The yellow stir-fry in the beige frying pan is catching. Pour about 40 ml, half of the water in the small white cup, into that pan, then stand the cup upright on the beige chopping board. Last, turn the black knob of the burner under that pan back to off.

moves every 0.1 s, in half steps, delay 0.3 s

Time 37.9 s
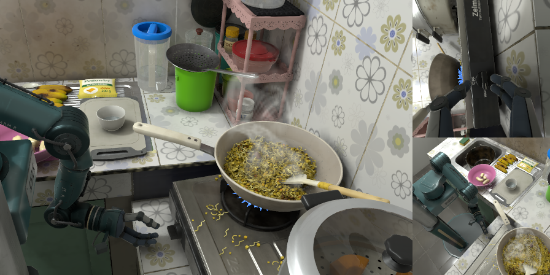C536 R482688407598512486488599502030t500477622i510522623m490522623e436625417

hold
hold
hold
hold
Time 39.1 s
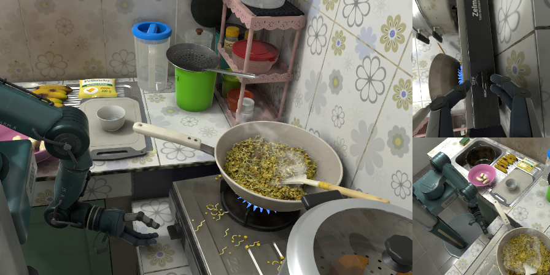C536 R482688407598512486488599502030t500477622i510522623m490522623e436625417

R506502500e514502502
R513506501
R524512504
R530514506
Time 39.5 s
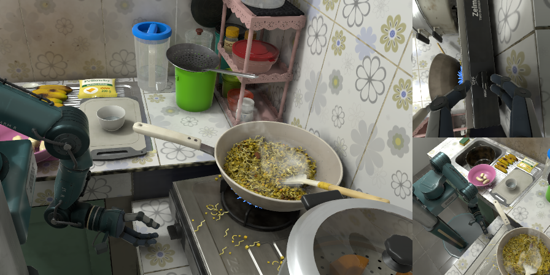C536 R482688407598512486488599502030t500477622i510522623m490522623e436625417

R530508506
R527506507
R521504507
R512500503
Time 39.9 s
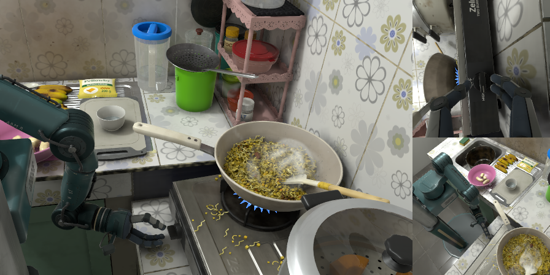C536 R487690408598511486489599502030t500477622i510522623m490522623e439627418

R504498500e529502508
Re526502506
hold
hold
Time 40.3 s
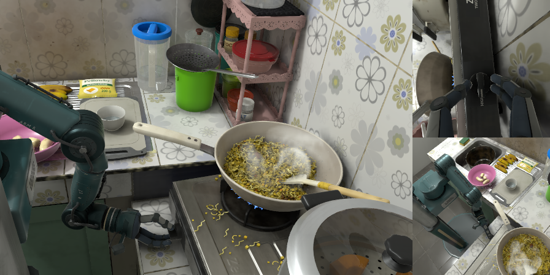C536 R491691409598512486488599502030t500477622i510522623m490522623e444627419

hold
hold
R498500499
hold
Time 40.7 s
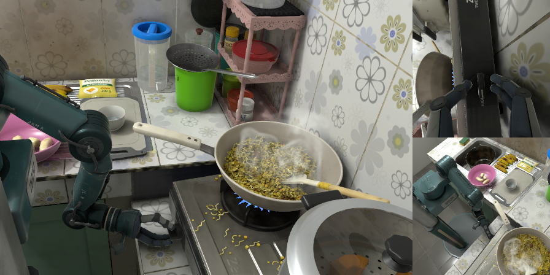C536 R491691409598512486488599502030t500477622i510522623m490522623e447628420

hold
hold
hold
Rt500502500i500497500m500497500
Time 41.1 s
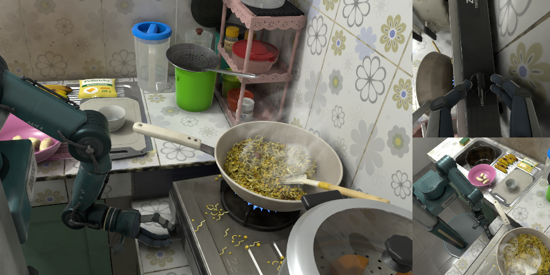C536 R491691409598512486488599502030t500477622i510522623m490522623e447628420

Rt500505500i500495500m500495500
R501500498i500495500m500495500
Rt500505500i500495500m500495500
Rt500505500i500495500m500495500
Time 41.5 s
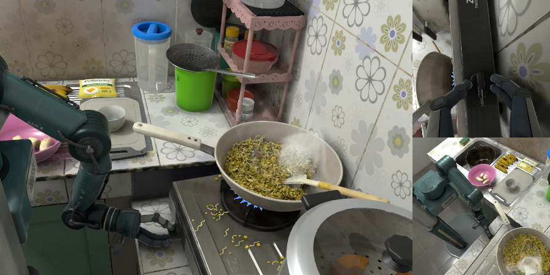C536 R491691409598512486488599502029t500478622i510521623m490521623e447628420

Rt500505500i500495500m500495500
Rt500505500i500495500m500495500
Rt500505500i500495500m500495500
Rt500505500i500495500m500495500
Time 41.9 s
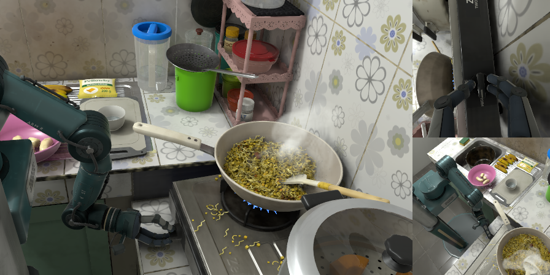C536 R491691409598512486488599502017t500484622i510515623m490515623e447628420

Rt500499500i500494500m500494500
Rt500509496i500492497m500492497
Rt500522488i500484491m500484491
Rt500531479i500477485m500477485
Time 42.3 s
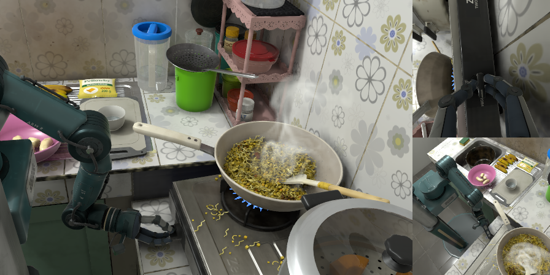C536 R491691409598512486488599502008t500488623i510511624m490511624e447628420

Ri500477486m500477486
Ri500476486m500476486
hold
Rt500529481
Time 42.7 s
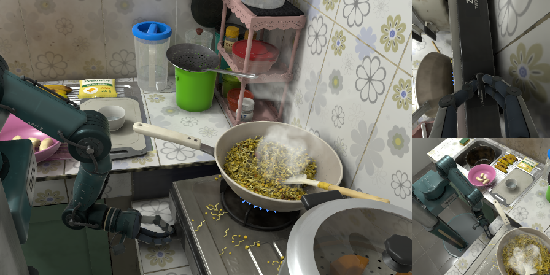C536 R491691409598512486488599502005t500490622i510509623m490509623e447628420

hold
hold
R500500500
hold
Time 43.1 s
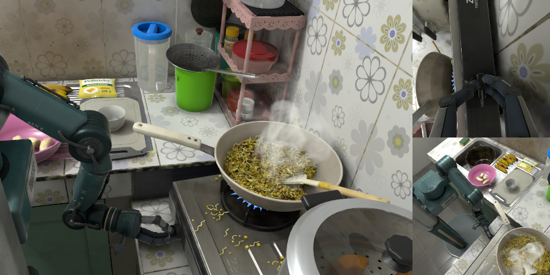C536 R491691409598512486488599502004t500490621i510509623m490509623e447628419

hold
hold
R500500500506500502500
R500500500511500505500
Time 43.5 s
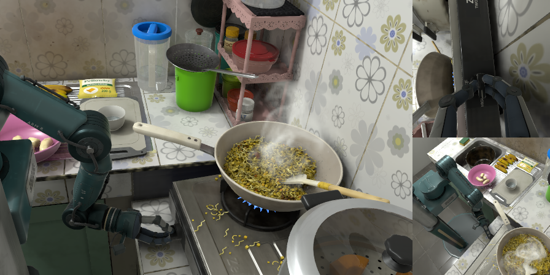C536 R491691409598512486488599502004t500490621i510509623m490509623e447628420

R500498500523500507500
R501498498535500510500
R501498498544500514500
R501498498550500516500i500478487m500473485
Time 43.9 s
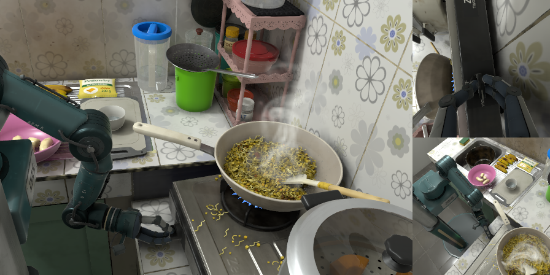C536 R491691409598514487487599506004t500490621i510509623m490509623e448627419

R501498498553500518500
R501498498553500518500
R502498496554500516500
R502498496554500516500
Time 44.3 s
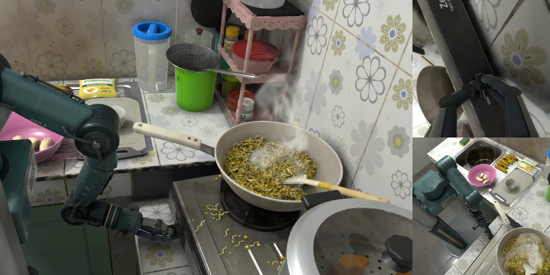C536 R491691409596527493477591535004t500490621i510508623m490511623e454620415

R502498496553500518500
R502498496553500518500
R502498496554500516500
R502498494554500516500
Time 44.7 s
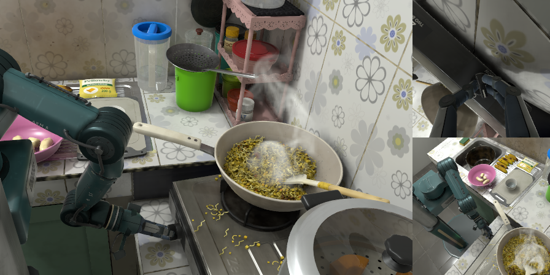C536 R491691409592539507467566567004t500491621i510508623m490511623e460615402

R502498494553500518500
R502498494553502518500t500527482m500472483
R502498494553502518500
R502498494553500518500
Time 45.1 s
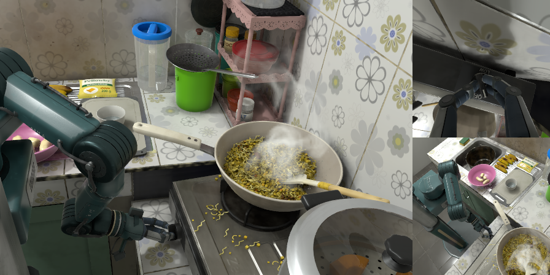C536 R491691409586545525460529587004t500491621i510508623m490511624e463612386

R503498493550500516500
R503498493544502514500
R502498494533502509500
R502498494520502504500
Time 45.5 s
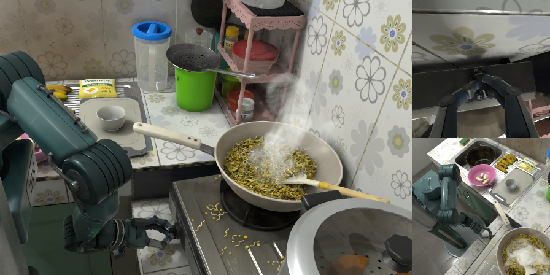C536 R491691409580543542459487590004t500491621i510508623m490511623e462612372

R502498494512502503500
hold
R502496496
hold
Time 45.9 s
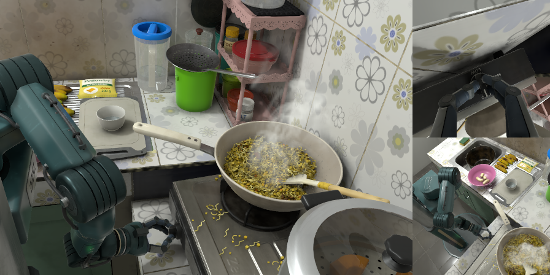C536 R492691409577537552460463584005t500491621i510508623m490513624e461615366

hold
hold
hold
Rt500526484
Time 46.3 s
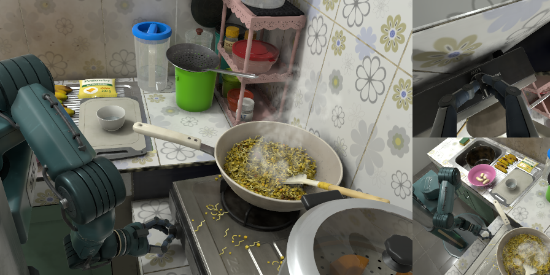C536 R492691408576537553461462584005t500491621i510508623m490513624e461615366

hold
hold
hold
hold
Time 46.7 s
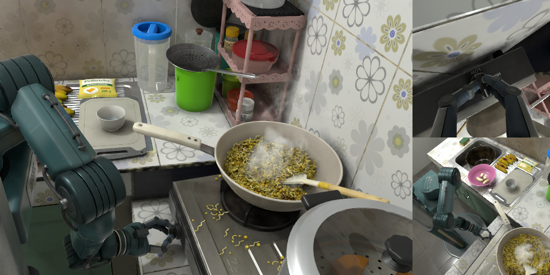C536 R492691408576537553461462584005t500491621i510508623m490513624e461615366

hold
hold
hold
hold
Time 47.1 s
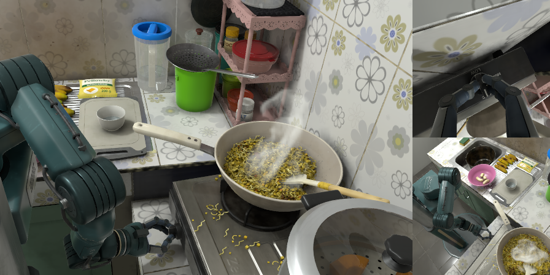C536 R492691408576537553461462584005t500491621i510508623m490513624e461615366

hold
hold
hold
hold
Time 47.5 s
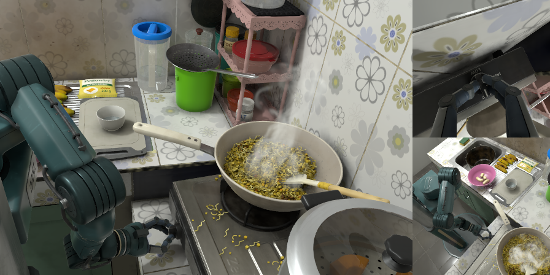C536 R492691408576537553461462584005t500491621i510508623m490513624e461615366

hold
hold
Ri500478488m500469482
hold
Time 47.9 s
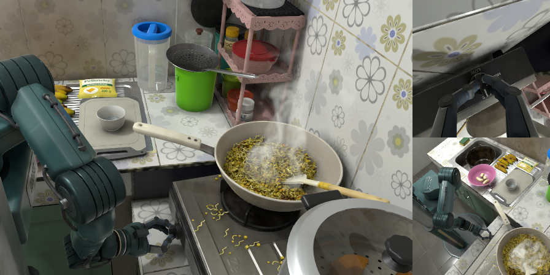C536 R492691408576537553461462584005t500491621i510508623m490513624e461615366

hold
hold
hold
hold
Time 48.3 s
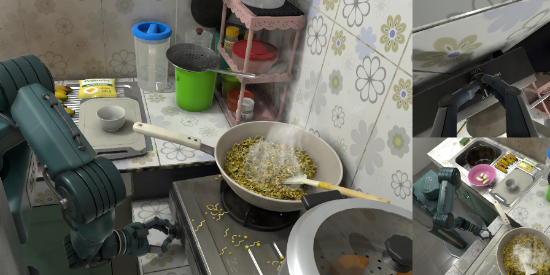C536 R492691408576537553461462584005t500491621i510508623m490513624e461615366

hold
Rt500525485m500469481
hold
hold
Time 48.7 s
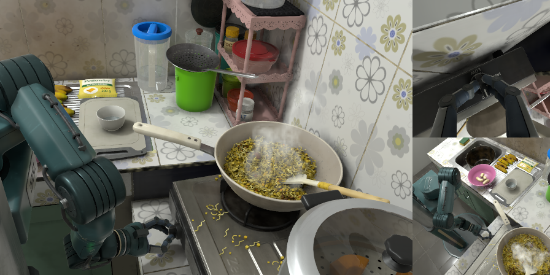C536 R492691408576537553461462584005t500491621i510508623m490513624e461615366

hold
hold
hold
hold
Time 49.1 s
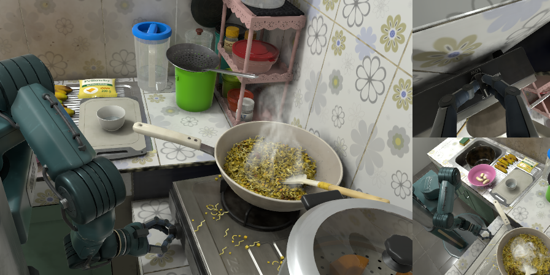C536 R492691408576537553461462584005t500491621i510508623m490513624e461615366

hold
hold
hold
hold
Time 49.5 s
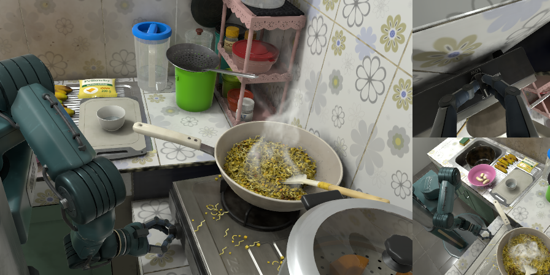C536 R492691408576537553461462584005t500491621i510508623m490513624e461615366

hold
hold
hold
Rm500468480
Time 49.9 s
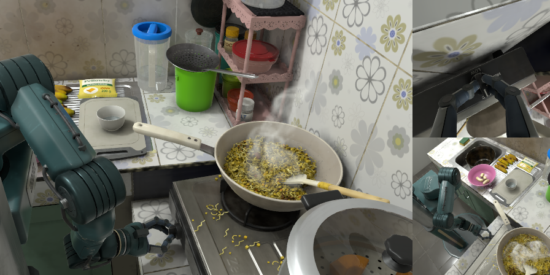C536 R492691408576537553461462584005t500491621i510508623m490513624e461615366

hold
hold
hold
hold
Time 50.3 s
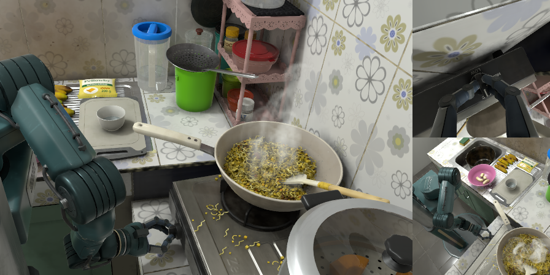C536 R492691408576537553461462584005t500491621i510508623m490513624e461615366

hold
hold
Rt500522488i500480489m500471483
Rt500511496i500491496m500485494
